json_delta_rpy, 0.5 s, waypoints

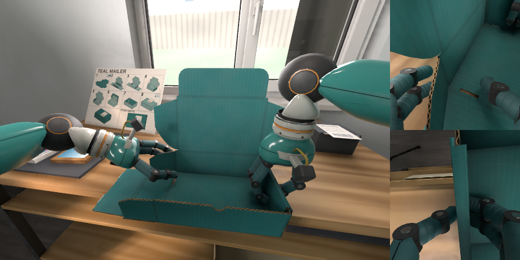R 456 -121 809, 1 -1 -100, 2 100 -1, 4, tips 0 -2 142, 12 18 145, -12 19 145. L 509 125 825, 39 -76 -51, -91 -42 -7, 57, tips 0 40 144, 12 -36 147, -12 -31 147. Base. Head 8 24. Camera 199 13 1065, 90 13 -41, 14 -99 0

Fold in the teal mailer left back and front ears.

{"right": {"position": {"x": -0.2, "y": 0.9, "z": -5.0}, "rotation": {"roll": -0.1, "pitch": 0.5, "yaw": 0.0}, "grip": 0.00, "thumb": {"thumb_x": 0.0, "thumb_y": 18.4, "thumb_z": -11.4}, "index": {"index_x": 0.0, "index_y": -14.0, "index_z": -4.0}, "middle": {"middle_x": 0.0, "middle_y": -13.0, "middle_z": -4.4}}, "left": {"position": {"x": -53.1, "y": 16.2, "z": 3.2}, "rotation": {"roll": 1.6, "pitch": 5.3, "yaw": -24.5}, "grip": 0.48, "thumb": {"thumb_x": 0.0, "thumb_y": -1.8, "thumb_z": 1.0}, "index": {"index_x": 0.0, "index_y": -2.0, "index_z": 0.0}, "middle": {"middle_x": 0.0, "middle_y": -7.1, "middle_z": 0.0}}, "base": {"forward": 0.1, "left": -0.1, "turn_left": 0.0}, "head": {"pan": -0.2, "tilt": -0.1}}
